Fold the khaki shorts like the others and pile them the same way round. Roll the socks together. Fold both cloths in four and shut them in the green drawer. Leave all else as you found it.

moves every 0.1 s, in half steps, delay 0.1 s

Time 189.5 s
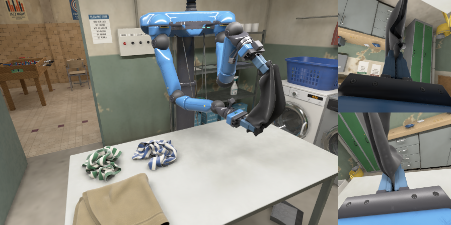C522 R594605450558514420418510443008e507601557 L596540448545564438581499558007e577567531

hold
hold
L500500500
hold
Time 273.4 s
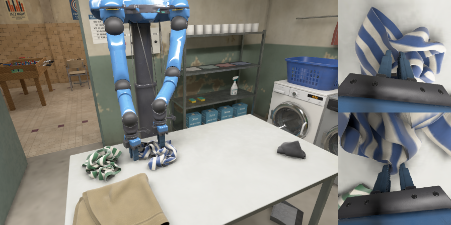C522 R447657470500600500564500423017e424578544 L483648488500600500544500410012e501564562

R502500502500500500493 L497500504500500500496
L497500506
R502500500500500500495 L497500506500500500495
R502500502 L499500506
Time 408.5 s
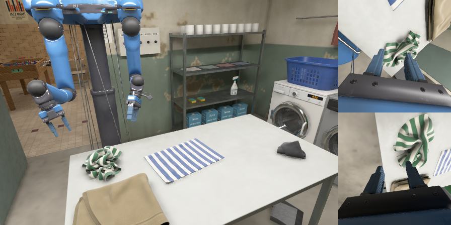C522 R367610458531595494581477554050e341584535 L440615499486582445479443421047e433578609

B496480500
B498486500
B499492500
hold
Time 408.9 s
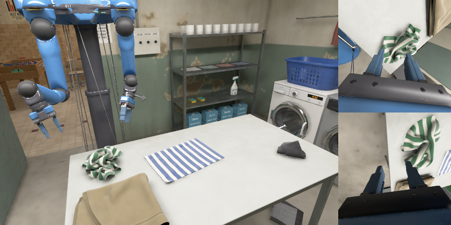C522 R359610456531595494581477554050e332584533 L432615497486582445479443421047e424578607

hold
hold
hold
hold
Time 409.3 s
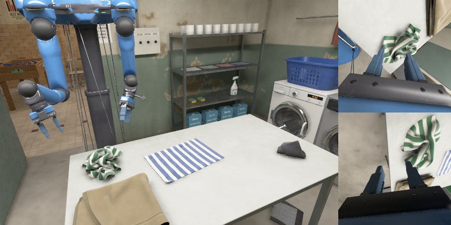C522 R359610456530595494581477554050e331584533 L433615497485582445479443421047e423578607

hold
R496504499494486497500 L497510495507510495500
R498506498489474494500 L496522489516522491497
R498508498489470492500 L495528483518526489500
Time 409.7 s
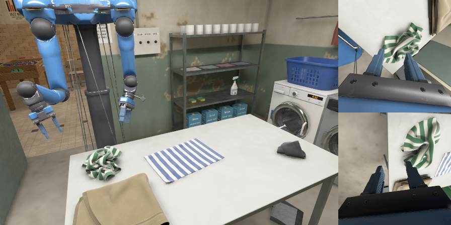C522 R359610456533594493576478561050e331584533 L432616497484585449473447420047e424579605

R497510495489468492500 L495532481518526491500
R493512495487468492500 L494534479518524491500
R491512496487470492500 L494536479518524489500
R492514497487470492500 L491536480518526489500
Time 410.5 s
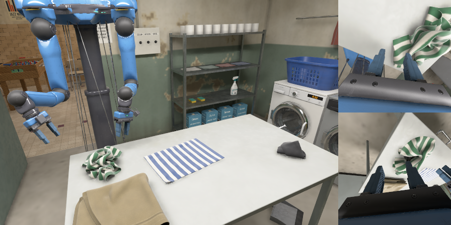C522 R356616454547588496536485592050e331584534 L429633488486597481436476427044e430584580

R494516497485472493500 L494534489512522490500
R495516495483472491500 L492536490510520490500
R493516495483472491500 L491538492508518489495
R493518495483472491500 L493538493508518489500
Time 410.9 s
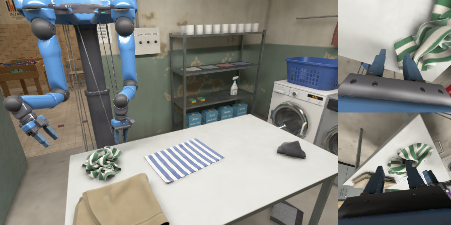C522 R355620453554584497513495599050e331584533 L428641485491599492423488437039e430583570

R495518495481472491500 L495534491508518489500
R497514495481472491500 L495528493506518491500
R499510496483474491500 L497520495506516491500
R498504498491486496500 L498510500503510494500
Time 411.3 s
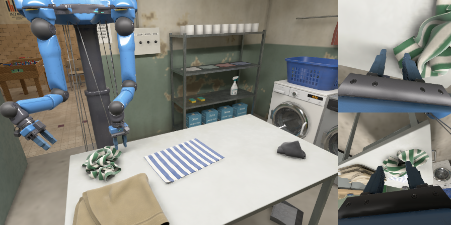C522 R354623452560580499491508599050e331584532 L426648484498600499414498448039e430583565

hold
R500498502500500500500 L502500502500500500500
hold
R500500500 L500500500
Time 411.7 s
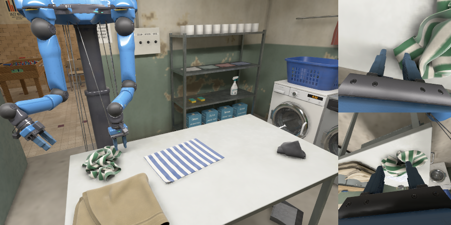C522 R354623452561579499487511599050e331584531 L426649484500600500413500451039e430583563

L500508498
L501518496
L500522498
L500524498
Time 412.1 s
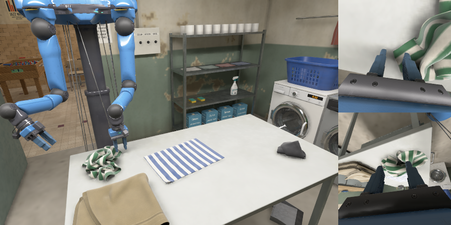C522 R354624452561579499488511599050e331584531 L426652483500600500413500451039e430583563

L500524500
L500522502
L500512500
hold
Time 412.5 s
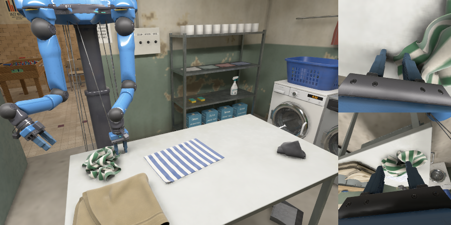C522 R354623452561579499488511599050e331584531 L426657483500600500413500451039e430582562

hold
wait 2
L500504502500500500492
hold
hold
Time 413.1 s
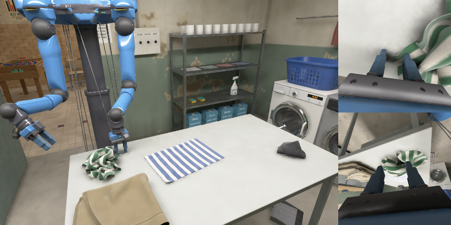C522 R354624452561579499488511599050e331584531 L426657483500600500413499451039e430582562

hold
L500504500500500498493
L498504500
L496504499502500500493
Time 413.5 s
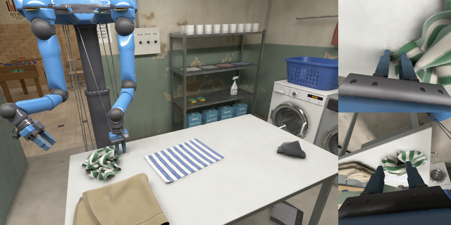C522 R354624452561579499488511599050e331584531 L426657483500600499413499451024e430582561

L494504497
L492504497500500498494
L492504497
L492504497500500500494
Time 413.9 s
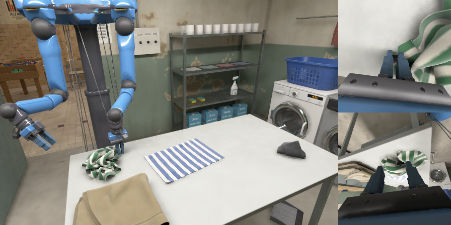C522 R354623452561579499488511599050e331584531 L425657482500600500413500451013e429582560

L492504497500500500494
L492504499
L492504497
L492504497
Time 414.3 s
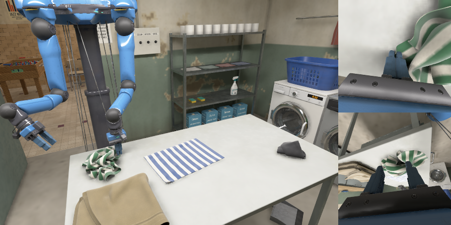C522 R354623452561579499488511599050e331584531 L424657481500600500413500451005e429582560

hold
L498504500
L498504500
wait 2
L500478502500488500500
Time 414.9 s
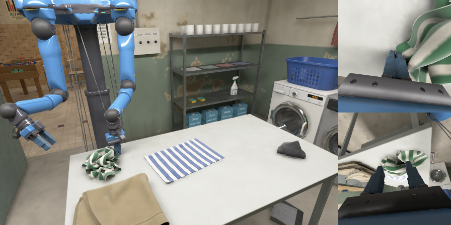C522 R354623452561579499488511599050e331584531 L423657481500600500413500451005e429582559

L498452502500474502500
L498444500497470504495
L498446500497470504500
L498452500497468506500
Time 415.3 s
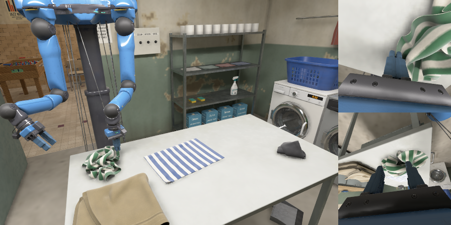C522 R354624452561579499488511599050e331584531 L422648481499600499422499438004e429582561

L500458498494468509500
L501464496492468511500
L501466496492468509500
L500466498494466509500
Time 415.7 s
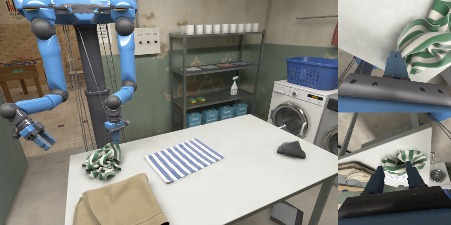C522 R354623452561579499488511599050e331584531 L422639480494600494440491421002e430583564

L500468498494466509500
L503468496492468509500
L503466496492468509500
L502466498492468509500
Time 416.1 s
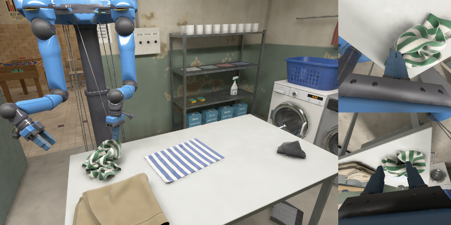C522 R354624452561579499488511599050e331584531 L423631480489598486463483409002e430583567

L502466498492468511500
L501460496493470515500
L501456496495472519500
L501454496496474520500
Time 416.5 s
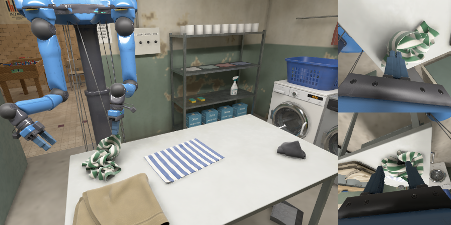C522 R354624452561579499488511599050e331584531 L423623479485596478488476404002e430583570

L501452494496474520500
L501448492494472521500
L503450494494472521500
L503454496494474521500
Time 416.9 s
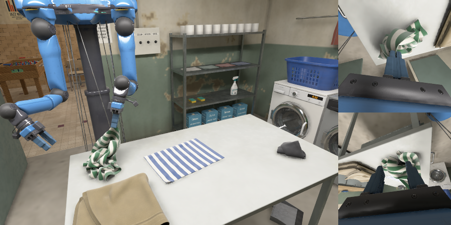C522 R354624452561579499488511599050e331584531 L423612478475592470513472405002e431583571

L501458494494474521500
L501466494494472521500
L501474494495474519500
L501486496498486512500
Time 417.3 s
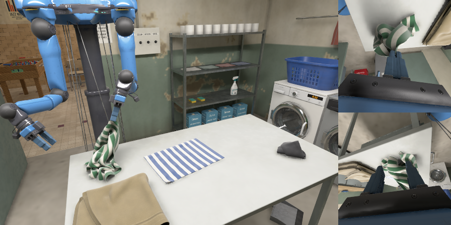C522 R354624452561579499488511599050e331584531 L424603477468586460537472411002e431584573

L500496500499496504500
hold
hold
hold
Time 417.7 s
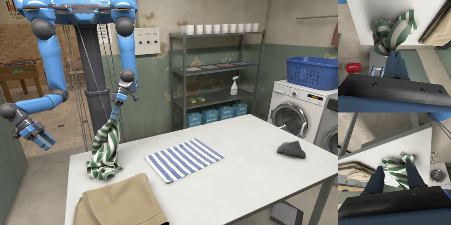C522 R354624452561579499488511599050e331584531 L424601476466584457544473414002e431584574

hold
hold
hold
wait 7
R516486501503508492500 L501498494505492507500
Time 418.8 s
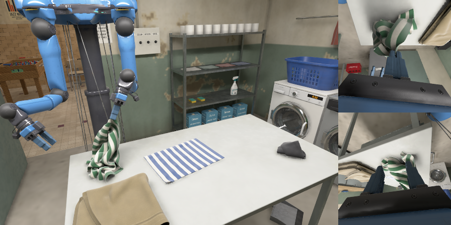C522 R354624452561579499488511599050e331584531 L424601476466584457544473414002e431584574

R530470501506516487497 L502496488510482512500
R540458501505518485500 L503496484512480514500
R547452500505518483500 L503496482509482516500
R551450501507520483500 L504496478509480516500
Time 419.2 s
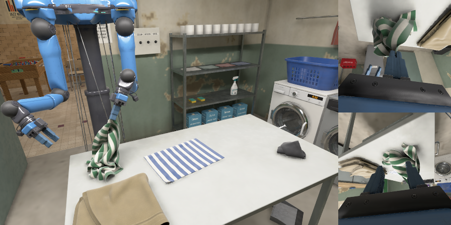C522 R359618452567574495498508600050e331584533 L424600474465584458554482418002e431583571

R552450503507520483500 L504496478510480514500
R552452505505518483500 L504494478510482514500
R551456509505518483500 L502494478512482514500
R550462515501516482500 L502494478512482514500
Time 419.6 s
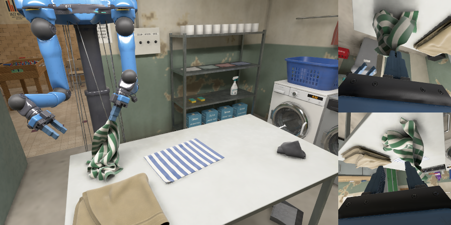C522 R371607453574566488514503599047e332584538 L425600469461582459567495426002e433583565

R551466523497514481497 L502494478512482514500
R553468532495512481497 L502494476512484514500
R552470538495512483500 L501494474512484512500
R550470541495512483500 L500494476512484512500
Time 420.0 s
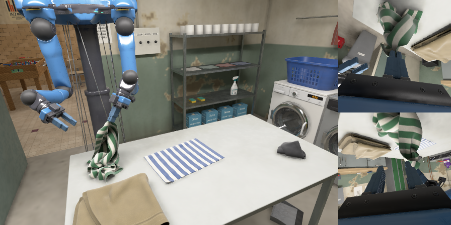C522 R383599457581555479525500597044e331583548 L425599464457582461576510436002e434582558

R546474541495512483500 L500494478512484514500
R537478533495512483500 L499494482512484514500
R528484525495510483500 L499496486510484512500
R514490515496506489500 L499498492505490507500
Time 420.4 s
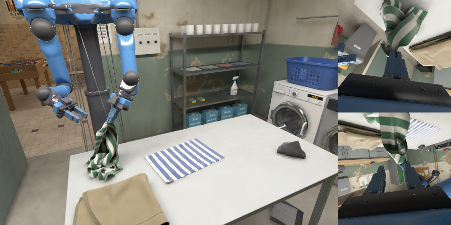C522 R393593466584544469534500594044e325579561 L425597459453581463582523447002e436580552

R503496505
hold
hold
hold
